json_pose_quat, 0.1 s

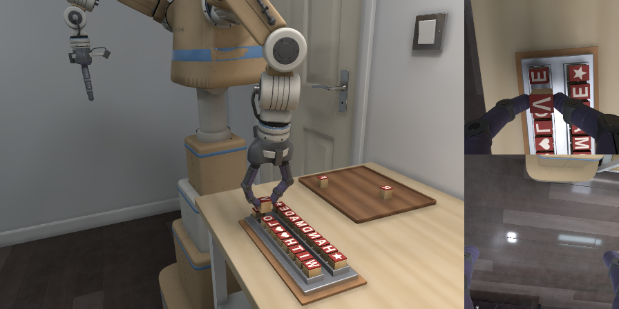R 388 -129 251, 0 0 -100, 0 100 0, 126, tips 0 -74 146, 0 74 147. L 102 542 77, 2 -19 -98, -99 11 -5, 19, tips 0 18 146, 0 -17 146. Base. Camera 411 1083 395, -38 -86 -33, -91 42 -5
{"right": {"position": [0.388, -0.129, 0.251], "rotation": [0.001, 0.000, -1.000, 0.001], "gripper": 0.126, "thumb": [0.000, -0.074, 0.146], "index": [0.000, 0.074, 0.147]}, "left": {"position": [0.102, 0.542, 0.077], "rotation": [0.054, 0.662, -0.744, 0.079], "gripper": 0.019, "thumb": [0.000, 0.018, 0.146], "index": [0.000, -0.017, 0.146]}, "base": [0.000, 0.000, 0.000]}

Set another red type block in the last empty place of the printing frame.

{"right": {"rotation": [0.001, 0.000, -1.000, 0.000]}, "left": {"position": [0.106, 0.542, 0.077], "rotation": [0.052, 0.674, -0.733, 0.080], "gripper": 0.004, "thumb": [0.000, 0.010, 0.143], "index": [0.000, -0.005, 0.142]}}
